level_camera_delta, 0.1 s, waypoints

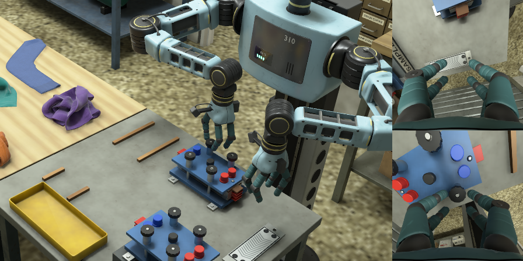R 149 1013 1379, 0 100 0, -40 0 92, 34, tips 19 -25 131, 19 25 131, -19 25 131, -19 -25 131. L 259 980 1139, 0 100 0, 87 0 50, 37, tips 19 27 131, 19 -27 131, -19 -27 131, -19 27 131. Base. Camera 1125, 5 58 81, 100 -9 0

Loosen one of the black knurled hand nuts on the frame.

R503501493500548500501t500499500i500500500m500499499r500500500 L500500499t500500500i500499500m500499500r500501500 B500499500
